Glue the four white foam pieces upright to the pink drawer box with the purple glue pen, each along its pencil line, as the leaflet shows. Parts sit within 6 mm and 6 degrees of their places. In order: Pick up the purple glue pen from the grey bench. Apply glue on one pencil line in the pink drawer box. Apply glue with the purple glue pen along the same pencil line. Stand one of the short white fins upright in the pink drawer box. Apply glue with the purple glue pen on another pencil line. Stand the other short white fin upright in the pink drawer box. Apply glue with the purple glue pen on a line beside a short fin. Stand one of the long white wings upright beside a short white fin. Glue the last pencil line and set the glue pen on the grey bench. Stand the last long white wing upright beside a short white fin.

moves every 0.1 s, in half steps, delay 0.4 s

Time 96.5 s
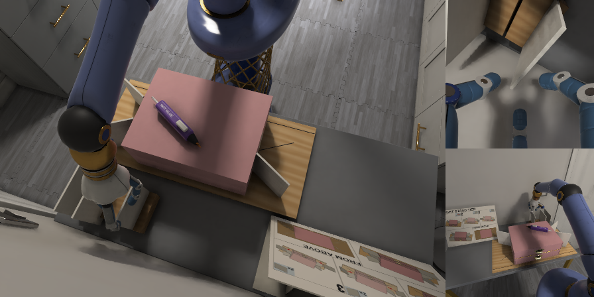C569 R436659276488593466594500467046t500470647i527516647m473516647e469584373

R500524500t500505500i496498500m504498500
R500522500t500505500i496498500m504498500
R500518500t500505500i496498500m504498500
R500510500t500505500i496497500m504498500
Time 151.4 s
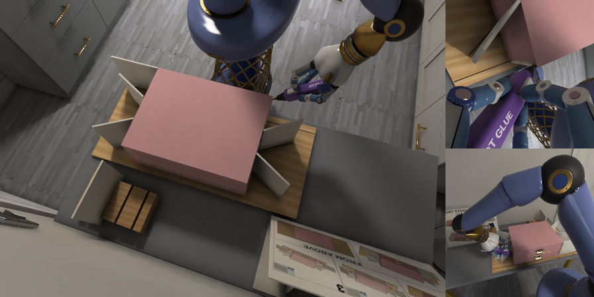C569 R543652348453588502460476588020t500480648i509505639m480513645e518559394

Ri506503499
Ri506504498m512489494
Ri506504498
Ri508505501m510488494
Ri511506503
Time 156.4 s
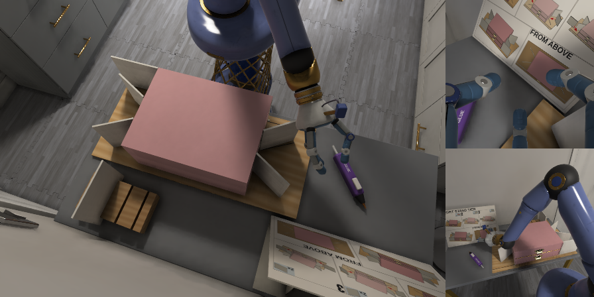C569 R546656302527545415413549498054t500467647i535520647m472517646e492562385

R371480485526568448500
R370486487527568450500
R372488487527566452500
R388490488524558458500
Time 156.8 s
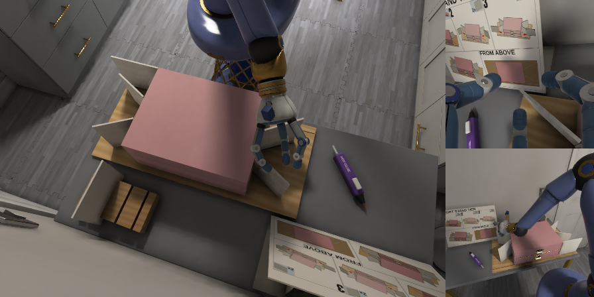C569 R521650300511549413446576536051t500467647i531517646m472517646e480556395

R404492489519550463500e508492510
R411494488517548464500e476504500
R393496487518556458500e432522494
R374500487519564451500e402538492
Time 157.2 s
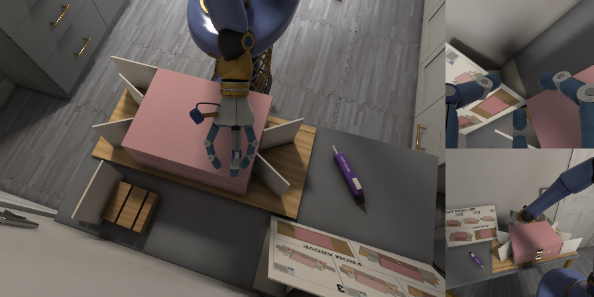C569 R493647297492565424502576565050t500467647i529517646m472517646e480552402

R370504489518568446500
R370506487516570446500
R370510487511574451500
R370514487506576454500
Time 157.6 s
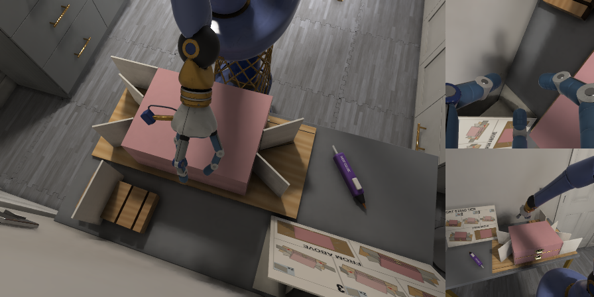C569 R471647295486577438549560563050t500467647i528517646m472517646e467556402

R381518486503572462500
R393522487501566470500
R413524488500558478500
R433524490501548484500
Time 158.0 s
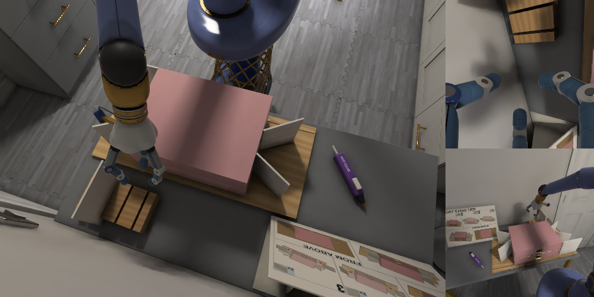C569 R442649293489588453592526528050t500467647i528517646m472517646e451568398

R450520493502536490500
R469516494501524494500
R484508497498512498500
hold
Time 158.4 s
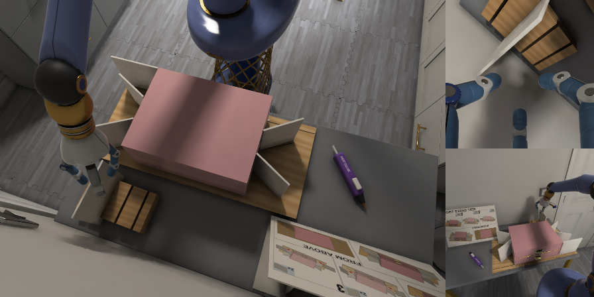C569 R421654290489591459598504482050t500467647i528517646m472517646e446578392

R500498502500502502500
hold
hold
R498514502t500503500i498499500m502499500
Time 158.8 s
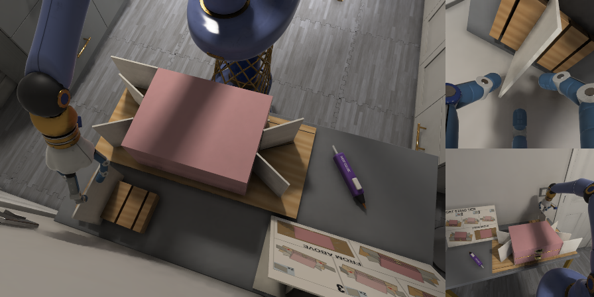C569 R415657290487591461595499467050t500467647i528517646m472517646e446581389

R495528505500502500500t500506500i496497500m504498500
R495532505
R497530504t500506500i496497500m504498500
R500528502t500505500i496498500m504498500
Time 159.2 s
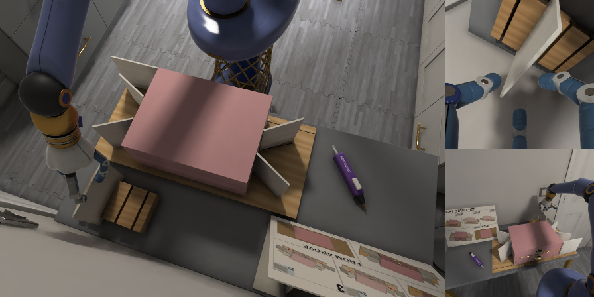C569 R415657290486591462594500467049t500467647i528517646m472517646e446581389

R500524500t500505500i496498500m504498500
R500520500t500505500i496498500m504498500
R500518500t500505500i496498500m504498500
R500512500t500505500i496498500m503498500
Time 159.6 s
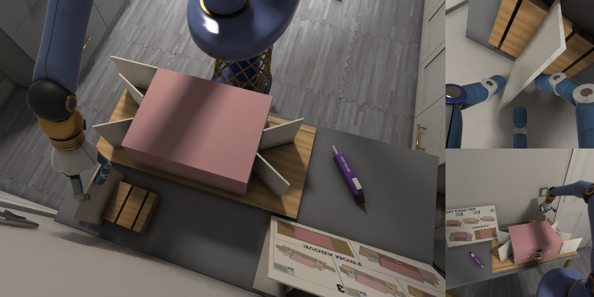C569 R414663291486591462594500466038t500475647i524514646m476514646e445583389

Rt500505500i496498500m504497500
Rt500505500i496498500
Rt500505500i496497500m504498500
Rt500506500i496497500m504498500
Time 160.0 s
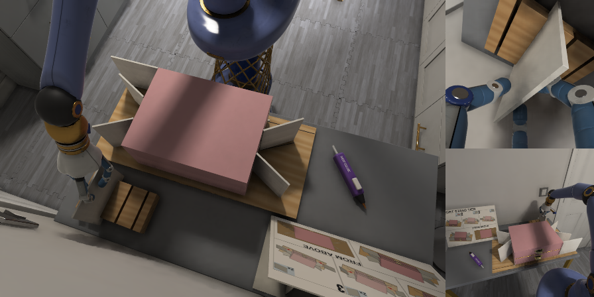C569 R414668290486591462594500466027t500481647i519511646m480512646e445584388

Rt500505500i496497500m504498500
Rt500506500i496498500m504497500
Rt500500499i500500499m504497500
Rm505497500
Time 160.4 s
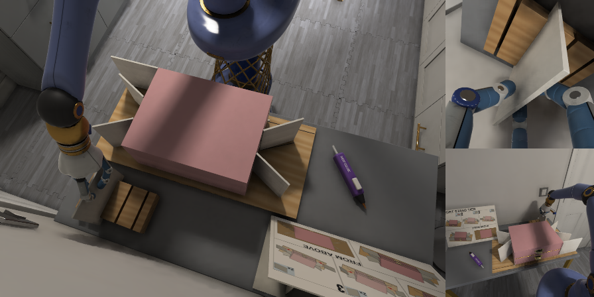C569 R414668290486591462594500466014t500488647i514508647m485509646e445584388

Rm505496500
Rt500506498i495496498m505496497
Rt500516492i484490491m514491489
Rt500523486i476486483m523486481
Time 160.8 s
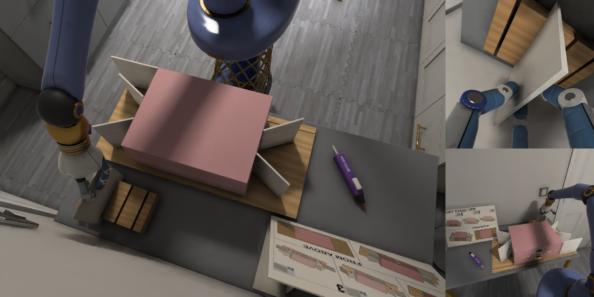C569 R414668290486591462594500466011t500489647i513508647m488508647e445584388

Rt500524484i477485482m522483480
R502496500t500523485i481485484m519483483
R502476500i482484485
R502454500t500522486m518482484
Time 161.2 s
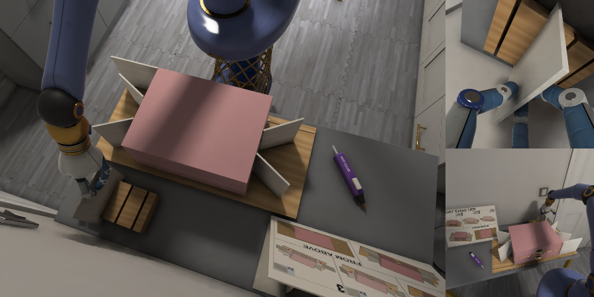C569 R414668290486591462594500466002t500491646i507507644m494507645e445584388

R512442502500504500500
R530444501500510500500
R567446498500524500500i483483485m517482484
R603448492500536500500
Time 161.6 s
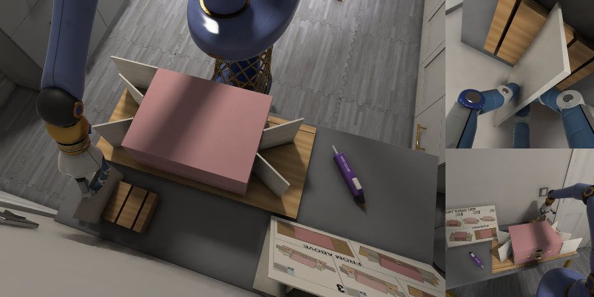C569 R414663290486591462594500466001t500492646i506506643m495506644e445582389

R625436482502544502500e593456478
R633420475502550502500
R633408475502550500500m516481484
R633404484502546500500
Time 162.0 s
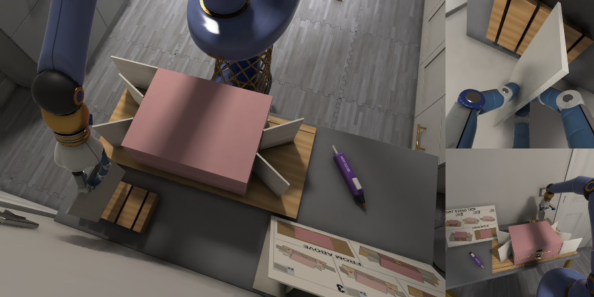C569 R424653290481591464589500454001t500491646i506506643m495506644e457572389

R637418507502542500500t500523485i484482485m516481485
R643436532502540500500
R646456557502538500500
R643474573502536500500i485482486m515480485
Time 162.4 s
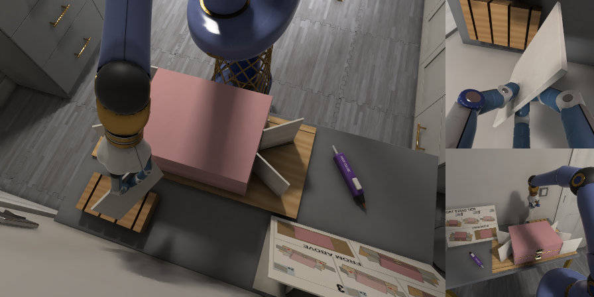C569 R456633286468591474564501423001t500491646i506506643m495506644e477567383

R642482581502534500500
R641488585502532500500
R639494586504530501500m514480486
R638498588504530501500
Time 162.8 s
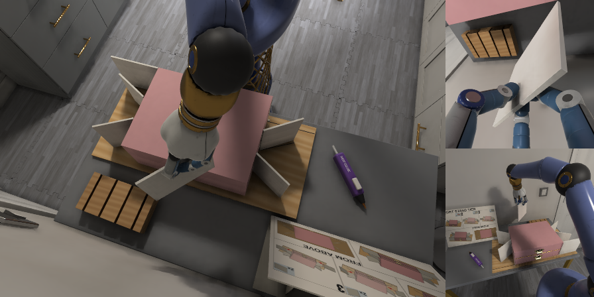C569 R483623295463591483543501410001t500491646i506506643m495506644e494561386

R640504591502532498500
R638512590502532498500
R633526587504532499500t500524484i486482486m513480486e554516496
R624544579504534499500e553524489
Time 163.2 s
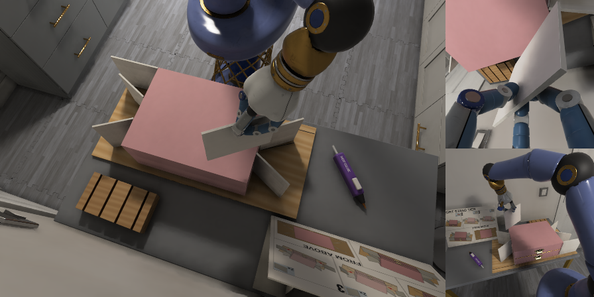C569 R517621315459591494518501402001t500491646i506505644m495505644e507558392

R598570565502532498500e547528486
R570594549502530498500t500525484i487482487m512480487e536532480
R537616531502526498500
R511626516502522498500
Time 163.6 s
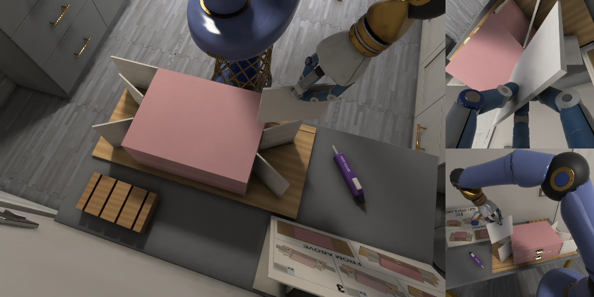C569 R542624332459591503498502400001t500491646i506505644m495505644e519560393

R494612509502516498500i488482487m511479487
R485590503500510498500
R481564503498506498500
R485540503
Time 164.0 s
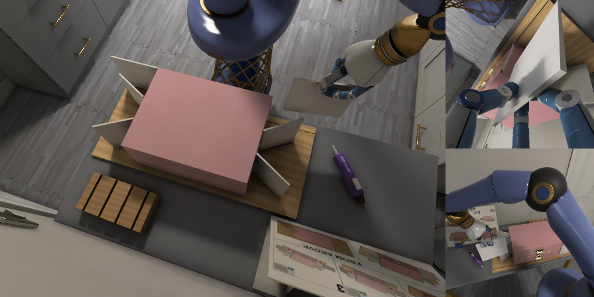C569 R555649342460591513475503403001t500491646i506505644m495505644e525567388

R491520504500500498500t500525483i489481487m510479487
hold
hold
hold
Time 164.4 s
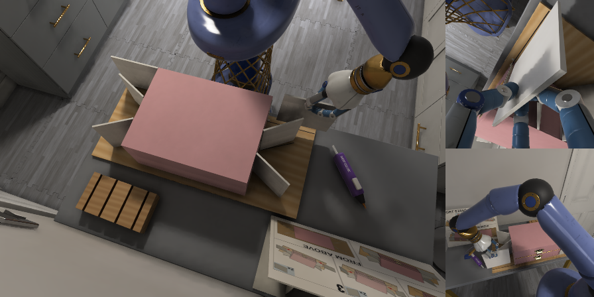C569 R552664342461591515469503405001t500490646i506505644m495505644e525570385

R491508503498502500500t500526483i490481488m510480488
R484518507496502499500
R480518509496502501500
R482512509
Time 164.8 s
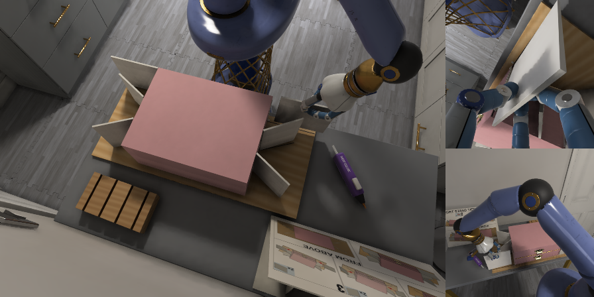C569 R551665343462591516470504405001t500490646i506505644m495505644e525570385

R485508505
R487504504
R491502503
hold
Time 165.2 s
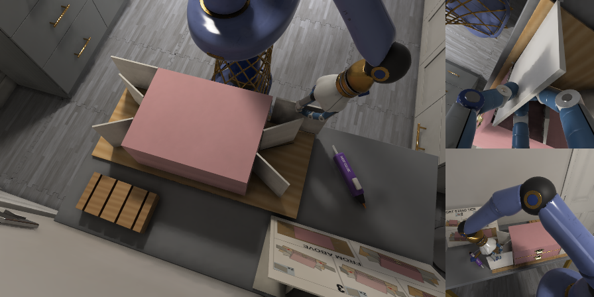C569 R548669344462591514468501405001t500490646i507505644m495505644e524569385

R498500502500502500500
hold
hold
hold
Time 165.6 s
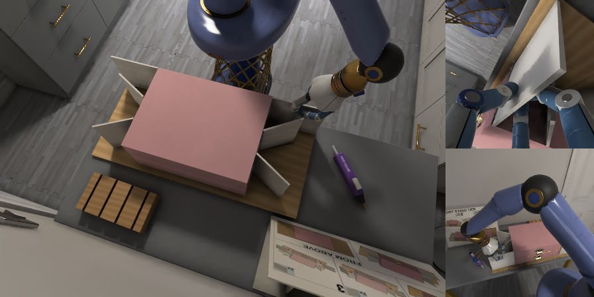C569 R546670345462591514468501405001t500490646i507505644m495505644e523568386

hold
R495500503
hold
R493500503t500526482i490480488m509480489
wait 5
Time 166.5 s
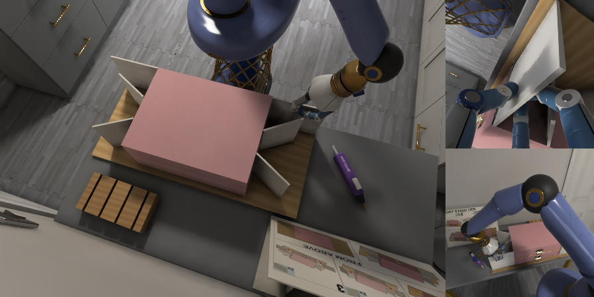C569 R546670345462592514467501405001t500490646i507505644m495505644e523568386

hold
hold
hold
hold
hold
hold
hold
hold
Rt500527481i490481488m508481489
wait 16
R500500500
R504500499
R506500499
hold
Rt500528480
hold
hold
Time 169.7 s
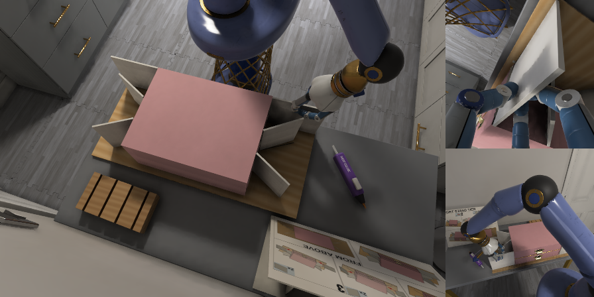C569 R546670345462591514467501406001t500490646i507505644m494505645e523569385

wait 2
Rt500515491i494493495m506493495
R504498501t500499500i499500500m501500500
Ri501500500m499500500
R504494499t500498500i502500500m499500500
R504480499t500499499i502500499m498500499
R504464499t500498499i503500499m498500499
R506450499t500491500i510504501m490504500
R508442501t500486500i518509502m482508501
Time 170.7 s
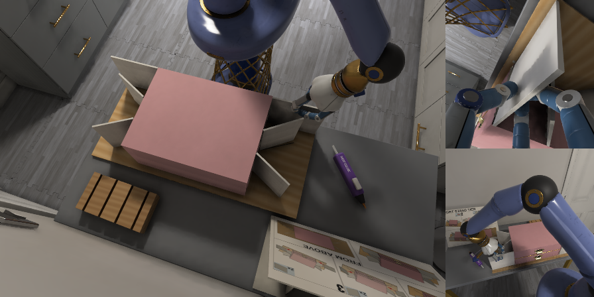C569 R547669344462591514467501405005t500488647i508506644m493507645e523569386

R509446518t500483500i520511502m481509501
R510452536t500483500i518510501m483509501
R514448555i509505501
R516442568
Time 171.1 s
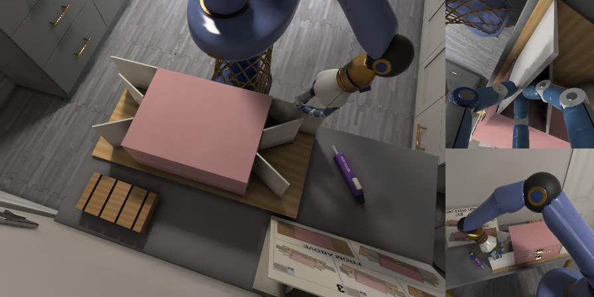C569 R548659344462592514468501405024t500479646i517510645m484510645e522565389

R516446568
R514454559
R510466545
R507478530
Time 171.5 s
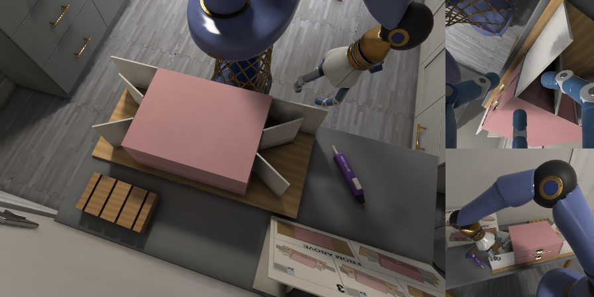C569 R551649353462592514468501405058t500463646i533519646m469518646e520557398

R503488515
hold
R500500500
hold
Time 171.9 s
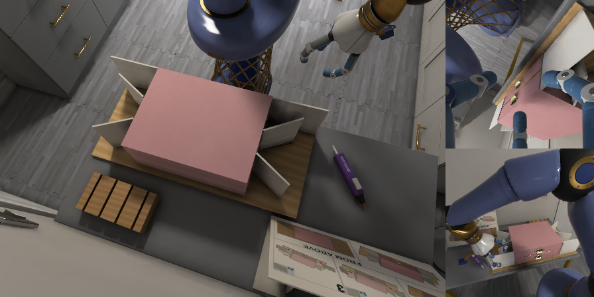C569 R554640365462592513468501405059t500462646i533519647m468519646e519553405

hold
hold
hold
hold
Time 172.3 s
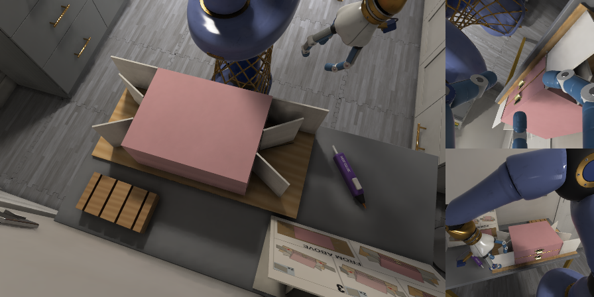C569 R554640366462591514467501405059t500462646i533519647m468519646e519552405

hold
hold
hold
hold
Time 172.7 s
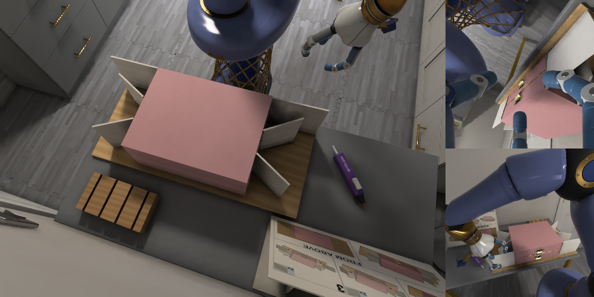C569 R554640366462591514467501405059t500462646i533519647m468519646e519553405

hold
hold
hold
hold
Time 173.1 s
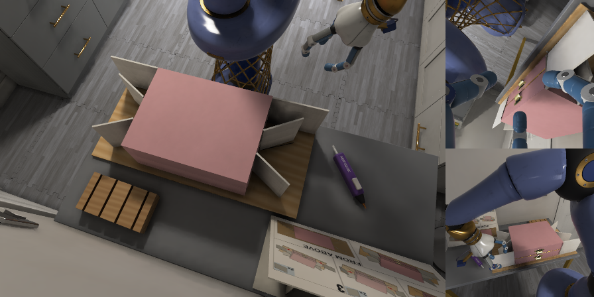C569 R554640366462591514467501405059t500462646i533519647m468519646e519553405

done
